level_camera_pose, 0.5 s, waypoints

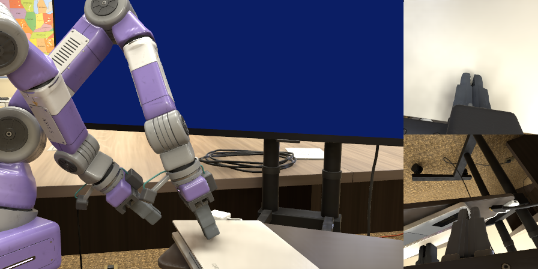R -108 317 918, 65 70 30, -20 -22 96, 3. L 18 318 833, 38 92 11, 29 0 -96, 4. Camera 1062, 0 14 99, 100 0 0
R473579479565570530480478596003 L505579458538592511529500404004

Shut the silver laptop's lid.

R473579480565570530479478595007 L504585458536593511529500404007
